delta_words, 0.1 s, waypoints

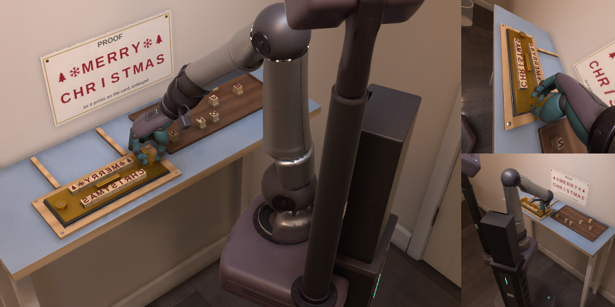R -172 980 1093, 1 100 0, -100 1 -7, 15, tips 14 30 124, 25 61 125, 5 60 125, -10 42 57, -22 42 51. Base. Camera 1013, 1 66 75, 100 -2 0

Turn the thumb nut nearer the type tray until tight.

R right 1 near 1 cw 31 close 14t507536483i495481492m501484492r501499500l501499501 B500500500
